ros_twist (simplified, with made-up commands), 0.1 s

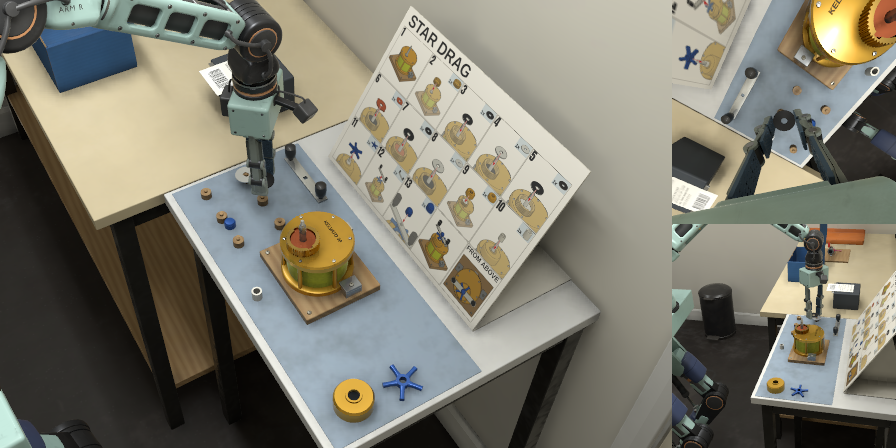R 584 158 863, 1 0 -100, -72 -69 -1, 35. Base. Camera 116 -679 1857, 38 52 -76, 81 -58 1

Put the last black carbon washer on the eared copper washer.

twist: {linear: {x: -0.034, y: -0.182, z: 0.175}, angular: {x: 0.00, y: 0.00, z: 0.00}}
gripper: {position: 0.031}
cmd_vel: {linear: {x: 0.000, y: 0.000}, angular: {z: 0.00}}
